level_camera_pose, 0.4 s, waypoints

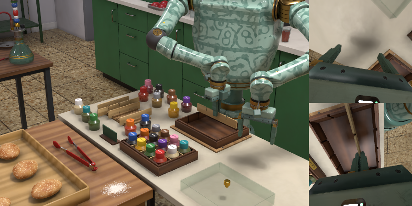R 262 835 1754, 0 100 0, 78 0 63, 3. L 370 797 1469, 0 100 0, -86 0 50, 110. Base. Camera 916, 0 41 91, 100 0 0
R565709688500600500578500563003 L593699617500600500414500550110 B500500500

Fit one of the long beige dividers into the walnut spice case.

R566710688500600500578500562000
